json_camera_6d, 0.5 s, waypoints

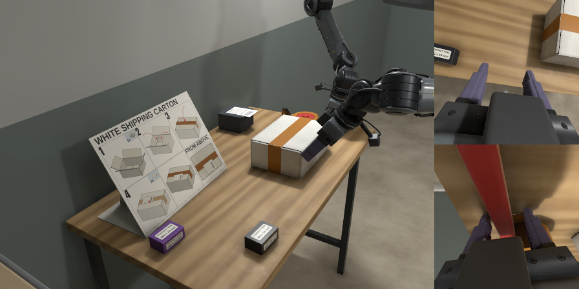R 453 -88 1573, -25 80 54, -39 42 -82, 56. L 254 14 996, -44 60 67, 57 -39 72, 60. Camera 659, -5 -90 -44
{"right": {"position": [0.453, -0.088, 1.573], "rotation": [0.884, 0.419, -0.208, -0.393, 0.424, -0.816], "gripper": 0.056}, "left": {"position": [0.254, 0.014, 0.996], "rotation": [-0.693, -0.701, 0.169, 0.571, -0.390, 0.722], "gripper": 0.060}}

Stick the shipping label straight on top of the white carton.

{"right": {"position": [0.434, -0.153, 1.540], "rotation": [0.827, 0.489, -0.278, -0.472, 0.334, -0.816], "gripper": 0.056}, "left": {"position": [0.254, 0.014, 0.995], "rotation": [-0.693, -0.701, 0.170, 0.571, -0.390, 0.722], "gripper": 0.060}}
